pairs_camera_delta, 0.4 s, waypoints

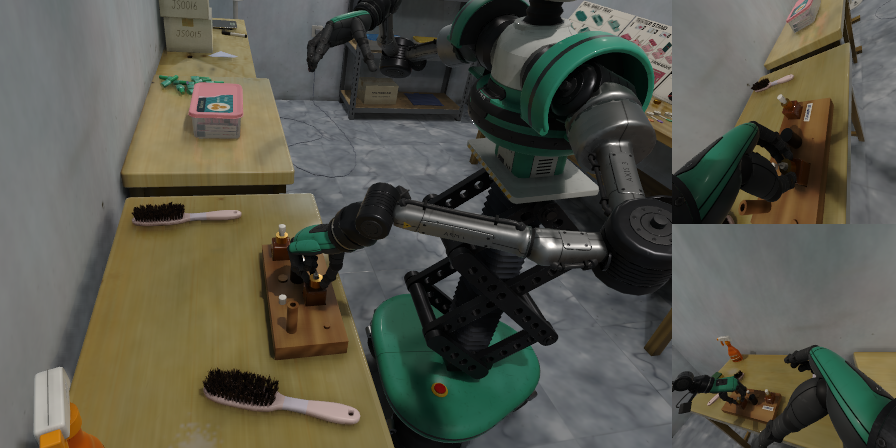R 16 -321 921, 4 96 -29, -97 -3 -24, 96, tips 15 -12 123, 21 106 124, 4 106 125, -13 107 122, -28 104 102. L -34 92 808, -10 82 56, 79 41 -46, 15, tips 15 -30 124, 24 -60 124, 6 -61 125, -9 -40 58, -21 -40 53. Camera 614, 10 -82 -56

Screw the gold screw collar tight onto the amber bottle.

R: position x=+0 y=+0 z=+0 | L: position x=+0 y=+2 z=-1 rotation rx=-3.3 ry=+26.8 rz=+17.8 grip=-15 thumb thumb_x=+1 thumb_y=-16 thumb_z=-5 index index_x=-1 index_y=+6 index_z=-2 middle middle_x=+0 middle_y=+10 middle_z=-4 ring ring_x=-1 ring_y=-1 ring_z=-2 little little_x=+0 little_y=-1 little_z=-1
